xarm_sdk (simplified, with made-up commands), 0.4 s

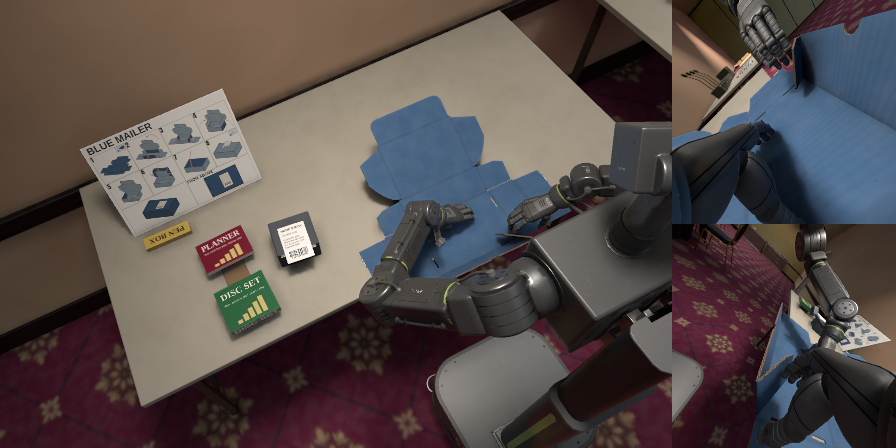R 313 -124 823, 2 10 -99, 25 96 10, 62, tips 13 2 104, 17 76 106, 3 77 105, -11 77 102, -23 78 91. L 430 34 758, 1 -2 -100, -6 100 -2, 81, tips 13 31 89, 18 -110 90, 4 -109 91, -11 -111 87, -26 -105 71. Base. Camera -138 546 2112, 48 -15 -87, -43 -90 -9
right.set_servo_cartesian([313.3, -124.0, 822.8, 174.2, -0.2, 165.4])
right.set_gripper_position(651)
right.move_thumb(12.8, 1.9, 104.5)
right.move_index(17.1, 75.6, 105.5)
right.move_middle(3.4, 76.9, 104.9)
right.move_ring(-10.9, 77.5, 101.7)
right.move_little(-23.4, 78.4, 90.5)
left.set_servo_cartesian([430.1, 34.1, 758.1, -178.6, 0.6, -176.8])
left.set_gripper_position(850)
left.move_thumb(12.5, 31.2, 88.8)
left.move_index(18.1, -109.7, 89.5)
left.move_middle(3.9, -109.4, 91.1)
left.move_ring(-10.8, -111.3, 87.4)
left.move_little(-25.9, -104.5, 70.7)
base.move(0.0, 0.0, 0.0)

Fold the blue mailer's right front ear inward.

right.set_servo_cartesian([351.2, -151.0, 849.7, 178.1, 0.0, 167.8])
right.set_gripper_position(660)
right.move_thumb(12.9, 1.3, 104.2)
right.move_index(18.2, 77.5, 105.4)
right.move_middle(3.4, 77.1, 105.0)
right.move_little(-22.9, 78.8, 90.7)
left.set_servo_cartesian([428.9, 35.4, 749.8, -180.0, 0.0, -176.7])
left.move_thumb(12.7, 28.2, 91.1)
left.move_index(18.2, -109.7, 89.5)
left.move_middle(2.9, -104.2, 95.3)
left.move_ring(-10.7, -110.5, 88.1)
left.move_little(-26.1, -105.0, 69.7)
